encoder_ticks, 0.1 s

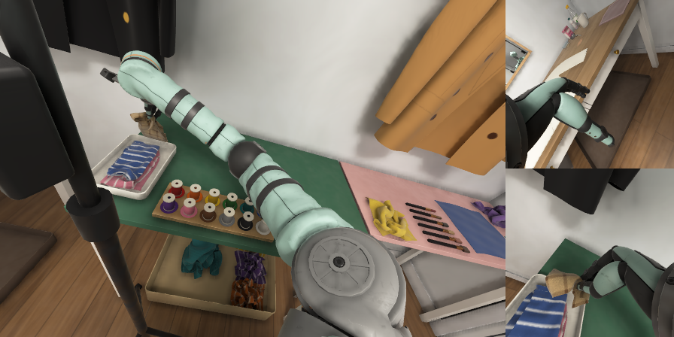R joints 75 51 -25 73 60 -119 127, 726 -398 156, 28 2 -96, 34 -94 8, 0, tips 13 24 104, 17 36 103, 4 34 103. L joints 90 63 -55 95 88 -98 90, 666 221 168, 0 0 -100, -99 -16 0, 81, tips 13 10 103, 18 -89 104, 3 -89 105. Torso joints 110. Base. Head -55 30. Camera 215 -74 496, 31 -71 -63, -78 -57 26
2904,2633,1762,2873,2735,698,3494,0,13,24,104,17,36,103,4,34,103,3077,2769,1419,3131,3048,937,3077,81,13,10,103,18,-89,104,3,-89,105,110,0,0,2048,1422,2389

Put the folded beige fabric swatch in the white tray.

2887,2627,1770,2907,2754,673,3509,0,16,53,92,15,20,93,4,29,100,3077,2769,1419,3131,3047,937,3077,81,13,10,103,18,-89,104,3,-89,105,110,0,0,2048,1422,2389
